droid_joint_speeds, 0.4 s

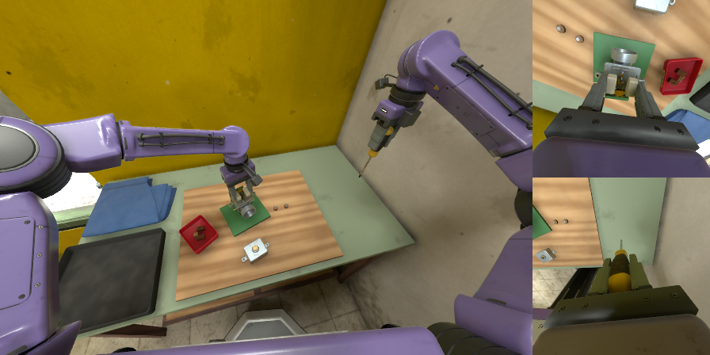R joints 114 57 88 82 -23 -143 -115, 528 -360 328, 0 0 -100, 31 -95 0, 30. L joints 125 16 51 92 -32 -78 106, 507 54 159, 0 0 -100, -46 89 0, 50. Torso joints 686. Base. Camera 129 -6 641, 67 -4 -74, -7 -100 0

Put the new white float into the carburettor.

[0.00, -0.01, 0.00, -0.01, 0.00, 0.00, 0.00, 1.00, -0.01, 0.00, 0.01, -0.01, -0.01, -0.02, 0.03, 0.49, -0.002, 0.000, 0.000, 0.000]
